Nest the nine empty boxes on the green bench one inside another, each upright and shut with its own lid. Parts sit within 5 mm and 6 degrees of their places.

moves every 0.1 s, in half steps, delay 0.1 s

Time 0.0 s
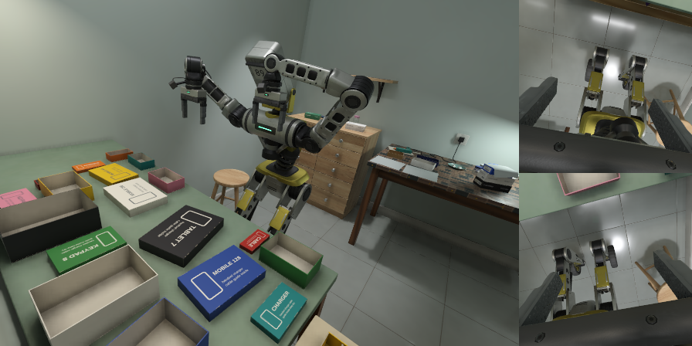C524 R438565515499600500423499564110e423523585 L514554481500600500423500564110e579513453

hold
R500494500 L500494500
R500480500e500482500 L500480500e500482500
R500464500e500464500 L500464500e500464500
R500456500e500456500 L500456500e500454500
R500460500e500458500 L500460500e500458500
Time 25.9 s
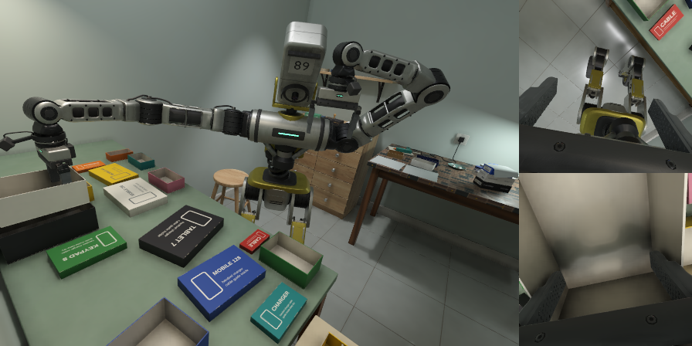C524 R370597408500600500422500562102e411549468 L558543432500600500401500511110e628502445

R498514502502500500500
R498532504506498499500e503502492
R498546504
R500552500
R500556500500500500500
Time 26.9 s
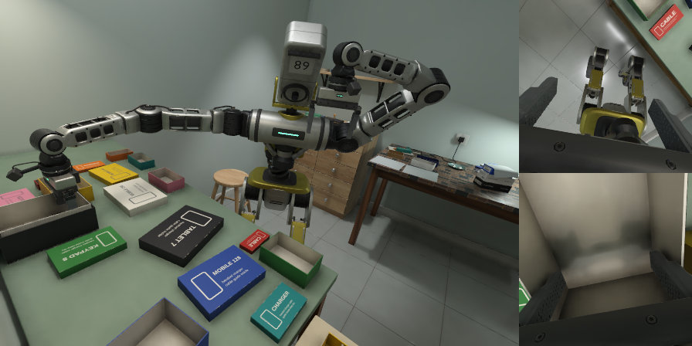C524 R370619409501600503421499561102e411556466 L558543432500600500401500511110e628502445

hold
hold
R500500500500500500490
R500500500
hold
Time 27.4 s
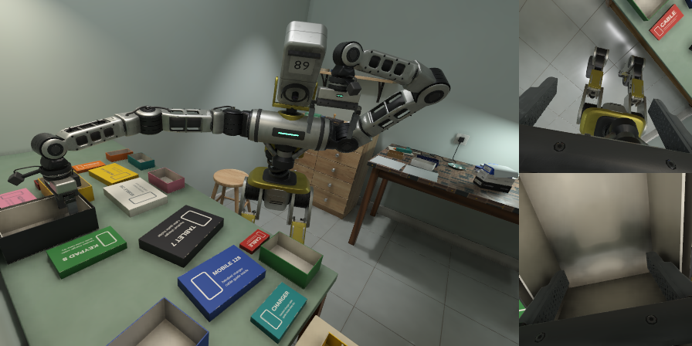C524 R370620409501600503421499561092e411556466 L558543432500600500401500511110e628502445

hold
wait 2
R500482500
R500460500
R502430500
R505414495500504500500
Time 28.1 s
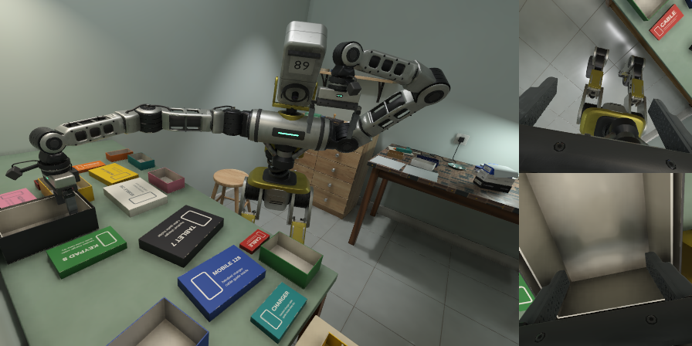C524 R370612409501600503421499561092e411553467 L558543432500600500401500511110e628502445

R520432480500516500500
R536464464498528500500e509478487
R545486456498536502500
R545492454498538502492
R545496452498538500500
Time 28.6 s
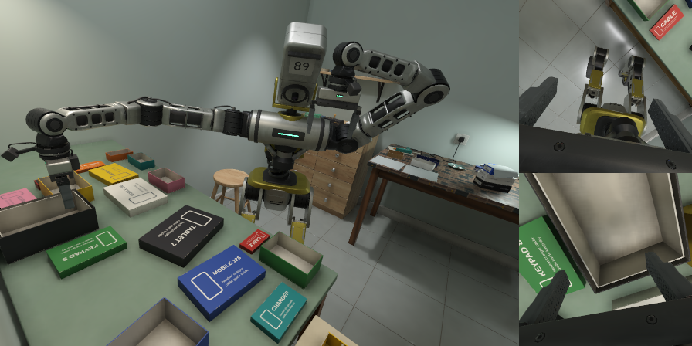C524 R379601400500600501439499579090e413549463 L558543432500600500401500511110e628502445

R545498456498536500500
R538498463498530500500
R527496473500522500500
R514498486500512498500
R505500495
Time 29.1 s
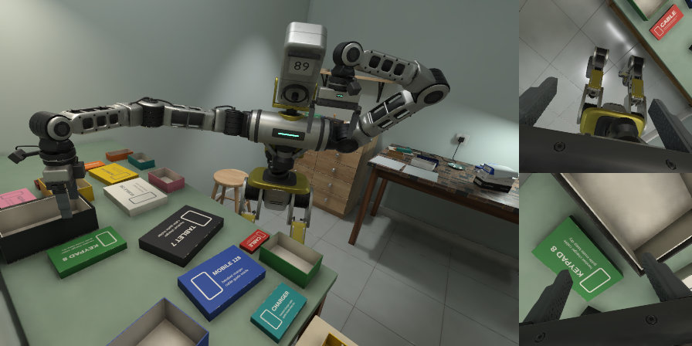C524 R387601392500600500459500591084e415548458 L558543432500600500401500511110e628502445

hold
hold
hold
B500500507
B500500519
R502500498 B500500534
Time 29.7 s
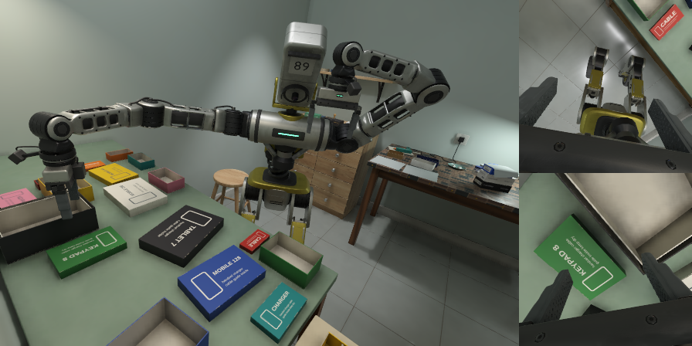C524 R388601389500600500458500591084e416548455 L559543433500600500400500510110e629502447

L502500500 B500500546
R504500498 B500500557
B500500565
B500500572
B500500575
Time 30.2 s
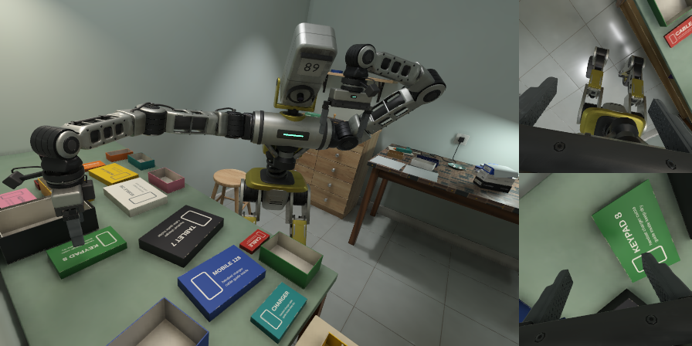C524 R414601362500600500441500581084e429548430 L572543438500600500401500490110e638502468

R500500498 B500500576
B500500574
B500500569
B500500561
B500500551
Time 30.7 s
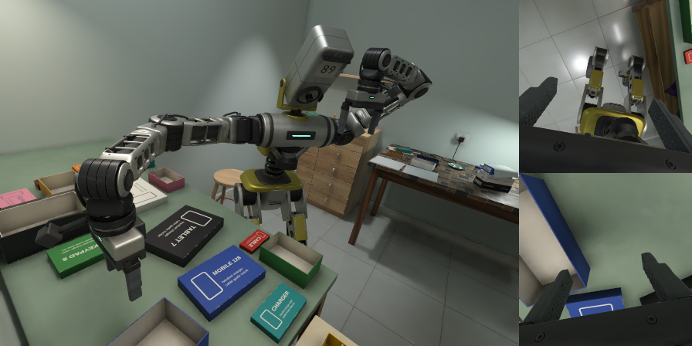C524 R451601335500600500423500564084e447548407 L586543449500600500406500466110e643502491

R498500502 B500500540
B500500528
R496500500 B500500514
R496500500
R496500500
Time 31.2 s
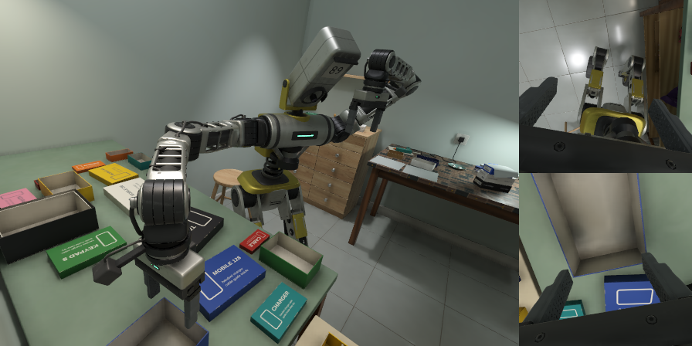C524 R474601326500600500415500553084e460548396 L592543456500600500412500453110e643502505

hold
hold
R497516492
R496534484
R496542486
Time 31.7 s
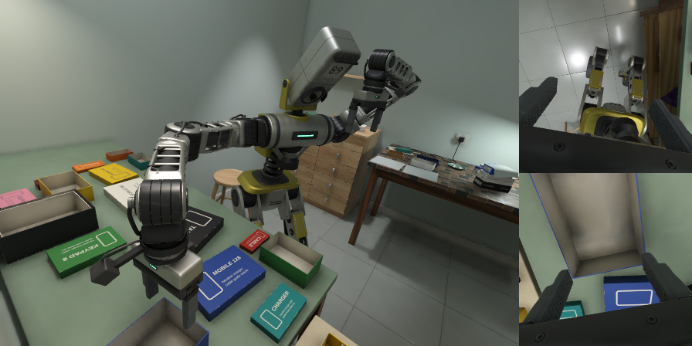C524 R472603325500600500415500553084e461550395 L592543456500600500412500453110e643502505

R499538492
R500522496
R500508498
hold
hold
